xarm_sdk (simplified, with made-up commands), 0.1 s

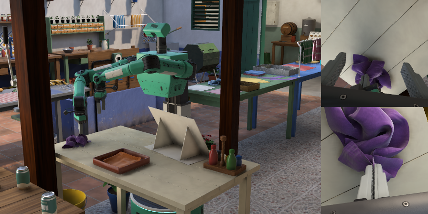R 649 -204 79, 0 0 -100, -37 -93 0, 2. L 575 -74 238, -1 0 -100, 85 53 0, 91. Base. Camera 2298 1907 887, -74 -63 -24, -65 76 -1
right.set_servo_cartesian([649.2, -203.7, 78.7, 180.0, 0.2, -21.6])
right.set_gripper_position(17)
left.set_servo_cartesian([575.3, -73.9, 238.1, -179.8, -0.3, 122.2])
left.set_gripper_position(700)
base.move(0.0, 0.0, 0.0)

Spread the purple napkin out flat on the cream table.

right.set_servo_cartesian([655.5, -210.7, 101.5, 180.0, 0.2, -21.6])
right.set_gripper_position(0)
left.set_servo_cartesian([575.4, -73.6, 238.1, -179.8, -0.3, 122.2])
